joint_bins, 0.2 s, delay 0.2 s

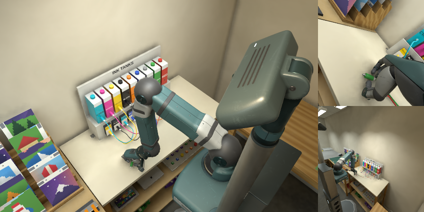R joints -14 59 128 -45 0, 458 116 -2, 0 0 -100, 97 25 0, 14, tips 17 27 107, 17 67 108, 6 43 74. Torso joints 788. Base. Camera -110 531 1197, 46 -50 -74, -73 -68 1

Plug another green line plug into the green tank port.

128 128 128 128 128 27 129 132 128 129 124 129 128 128 128 128 128 128 128
